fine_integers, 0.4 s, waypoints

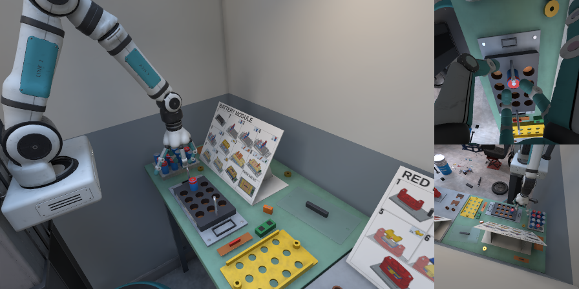R 455 71 139, 1 -1 -100, 51 -86 1, 44, tips 0 -30 146, 107 -35 134, 17 24 147, -18 24 146, -107 -35 134. Base. Camera 234 -721 656, 38 78 -49, 87 -48 -10
45450,7120,13886,30233,8230,91,4387,0,-3008,14647,10676,-3480,13423,1737,2392,14676,-1781,2434,14616,-10676,-3477,13424,0,0,0

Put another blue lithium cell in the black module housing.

43739,13535,12917,31424,346,63,4556,0,-3095,14601,11276,-3665,12890,1758,2444,14695,-1812,2451,14603,-11277,-3659,12891,1,-1,0
